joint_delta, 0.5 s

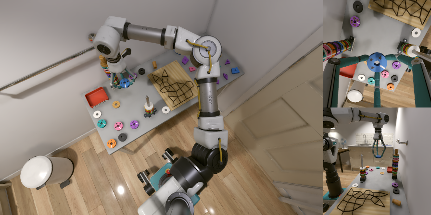R joints 132 36 -114 80 -64 90 57, 613 -158 1004, 1 0 -100, -95 31 -1, 49, tips 0 -31 199, 26 15 199, -27 16 199. Torso joints 225. Camera 164 -42 1720, 27 -23 -93, -64 -77 0

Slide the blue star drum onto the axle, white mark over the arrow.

R599637539719526571467485t500505499i493496498m507496498
